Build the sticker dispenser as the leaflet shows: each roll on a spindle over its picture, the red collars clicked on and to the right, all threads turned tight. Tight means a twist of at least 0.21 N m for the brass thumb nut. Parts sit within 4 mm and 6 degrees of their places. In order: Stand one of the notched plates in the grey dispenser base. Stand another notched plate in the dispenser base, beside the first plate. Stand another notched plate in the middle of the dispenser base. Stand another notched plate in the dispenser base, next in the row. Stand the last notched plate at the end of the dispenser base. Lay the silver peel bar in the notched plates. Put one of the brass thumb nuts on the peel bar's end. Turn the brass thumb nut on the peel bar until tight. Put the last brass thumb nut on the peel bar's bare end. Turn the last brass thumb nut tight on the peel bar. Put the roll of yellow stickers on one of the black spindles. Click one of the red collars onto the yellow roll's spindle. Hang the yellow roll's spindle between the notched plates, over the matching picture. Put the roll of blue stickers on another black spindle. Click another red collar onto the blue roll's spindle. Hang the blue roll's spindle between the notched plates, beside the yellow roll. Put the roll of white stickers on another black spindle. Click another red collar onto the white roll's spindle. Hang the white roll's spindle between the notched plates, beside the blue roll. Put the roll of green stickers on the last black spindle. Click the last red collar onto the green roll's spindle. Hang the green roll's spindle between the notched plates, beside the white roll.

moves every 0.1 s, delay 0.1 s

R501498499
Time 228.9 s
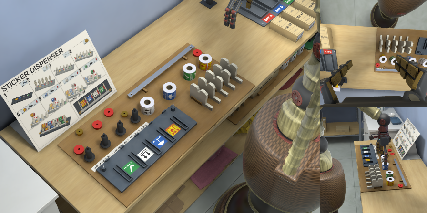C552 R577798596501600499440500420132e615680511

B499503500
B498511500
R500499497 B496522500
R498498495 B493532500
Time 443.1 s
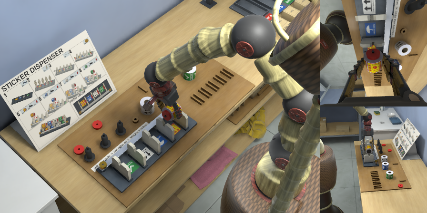C552 R510835507520596521427501568056e558692456

R502499502
hold
hold
hold
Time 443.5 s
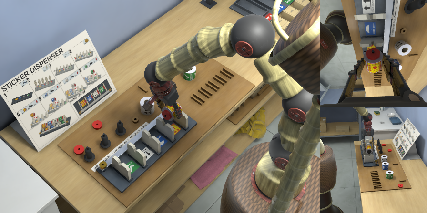C552 R510836508520596520427501568056e558692456

hold
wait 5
R502499500
R503501501
R504503501
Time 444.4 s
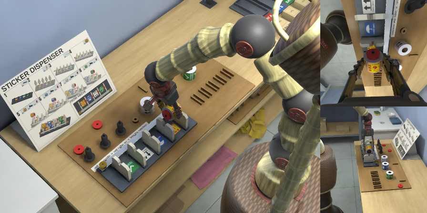C552 R510836508520596520427501568056e558693456

R503504500
R502504499
R502503500
R503503502
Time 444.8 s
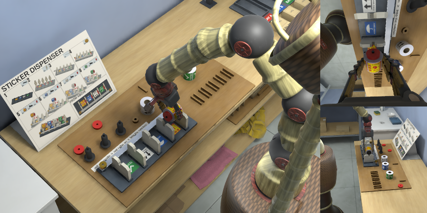C552 R511838508520596520427501568056e557693457

R503503502
R502504501501500499500
R500504499502500498500
R500504498503500497500
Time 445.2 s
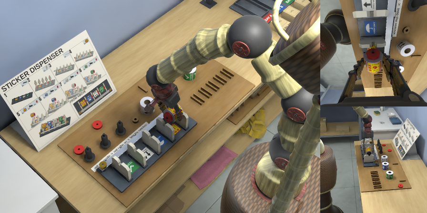C552 R511840509521596521427501568056e556694458

R500503498504500497500
R500503498504500497500
R500503498504500496500
R501504499504500497500
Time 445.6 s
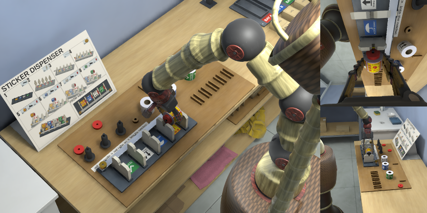C552 R510842508525593526427501568056e552697457

R501504500503500498500
R501504500502500499500
R501504500
R501504500
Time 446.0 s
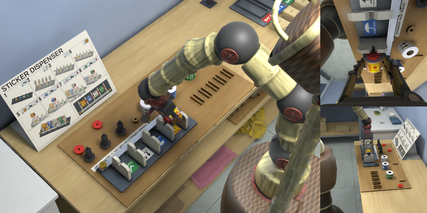C552 R510845508529591530427501568056e549699457

R502504500
R502504500
R501503500
hold
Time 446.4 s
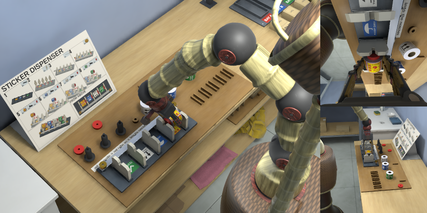C552 R510847508529591530427500568056e548700457

hold
R502499500500500500514
hold
Re491499505
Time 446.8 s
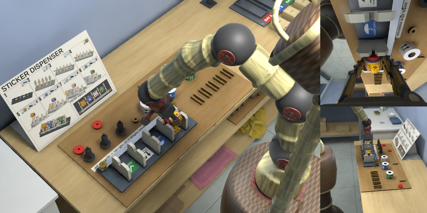C552 R510847507529591531427500568056e547701457

hold
hold
hold
hold
